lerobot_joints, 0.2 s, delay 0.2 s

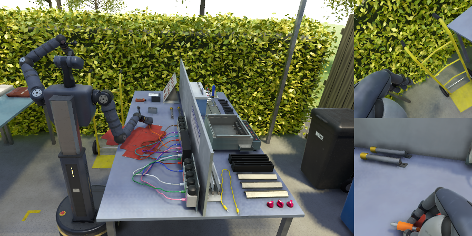R joints -10 14 24 105 -9 -54 84, 467 -513 27, 63 4 -78, 11 -99 3, 0, tips 14 36 124, 16 58 125, 7 44 66, -10 40 59, -21 41 53. L joints 129 33 -82 85 91 -99 52, 531 143 588, 0 0 -100, -100 0 0, 96, tips 15 12 123, 21 -106 124, 4 -106 125, -13 -107 122, -28 -104 102. Torso joints 761. Base. Camera -1512 -630 1081, 89 -7 -45, -6 -100 4
{"right_j1.pos": -10.2, "right_j2.pos": 14.4, "right_j3.pos": 23.8, "right_j4.pos": 105.5, "right_j5.pos": -8.7, "right_j6.pos": -54.1, "right_j7.pos": 84.5, "right_grip.pos": 0, "right_thumb_x.pos": 14.5, "right_thumb_y.pos": 35.8, "right_thumb_z.pos": 123.8, "right_index_x.pos": 16.0, "right_index_y.pos": 58.0, "right_index_z.pos": 125.5, "right_middle_x.pos": 6.5, "right_middle_y.pos": 43.6, "right_middle_z.pos": 66.4, "right_ring_x.pos": -9.7, "right_ring_y.pos": 40.2, "right_ring_z.pos": 58.7, "right_little_x.pos": -21.2, "right_little_y.pos": 40.7, "right_little_z.pos": 53.1, "left_j1.pos": 128.6, "left_j2.pos": 33.1, "left_j3.pos": -82.1, "left_j4.pos": 85.2, "left_j5.pos": 90.7, "left_j6.pos": -98.9, "left_j7.pos": 52.4, "left_grip.pos": 100, "left_thumb_x.pos": 15.1, "left_thumb_y.pos": 12.0, "left_thumb_z.pos": 123.1, "left_index_x.pos": 21.1, "left_index_y.pos": -105.7, "left_index_z.pos": 124.2, "left_middle_x.pos": 4.0, "left_middle_y.pos": -106.2, "left_middle_z.pos": 125.3, "left_ring_x.pos": -12.5, "left_ring_y.pos": -106.9, "left_ring_z.pos": 121.5, "left_little_x.pos": -28.1, "left_little_y.pos": -104.4, "left_little_z.pos": 102.2, "t1.pos": 761.1, "forward.pos": 0.0, "left.pos": 0.0, "turn_left.pos": 0.0}

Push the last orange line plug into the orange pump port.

{"right_j1.pos": -8.2, "right_j2.pos": 16.0, "right_j3.pos": 27.4, "right_j4.pos": 112.9, "right_j5.pos": -7.2, "right_j6.pos": -65.8, "right_j7.pos": 85.9, "right_grip.pos": 0, "right_thumb_x.pos": 16.5, "right_thumb_y.pos": 51.7, "right_thumb_z.pos": 118.8, "right_index_x.pos": 19.0, "right_index_y.pos": 41.0, "right_index_z.pos": 119.5, "right_middle_x.pos": 6.6, "right_middle_y.pos": 44.7, "right_middle_z.pos": 63.0, "right_ring_x.pos": -9.7, "right_ring_y.pos": 41.3, "right_ring_z.pos": 56.0, "right_little_x.pos": -21.2, "right_little_y.pos": 41.1, "right_little_z.pos": 51.1, "left_j1.pos": 128.6, "left_j2.pos": 32.9, "left_j3.pos": -82.0, "left_j4.pos": 85.0, "left_j5.pos": 90.7, "left_j6.pos": -98.9, "left_j7.pos": 52.2, "left_grip.pos": 100, "left_thumb_x.pos": 15.1, "left_thumb_y.pos": 12.0, "left_thumb_z.pos": 123.1, "left_index_x.pos": 21.1, "left_index_y.pos": -105.6, "left_index_z.pos": 124.2, "left_middle_x.pos": 4.0, "left_middle_y.pos": -106.2, "left_middle_z.pos": 125.3, "left_ring_x.pos": -12.5, "left_ring_y.pos": -106.9, "left_ring_z.pos": 121.5, "left_little_x.pos": -28.1, "left_little_y.pos": -104.4, "left_little_z.pos": 102.2, "t1.pos": 760.2, "forward.pos": 0.0, "left.pos": 0.0, "turn_left.pos": 0.0}
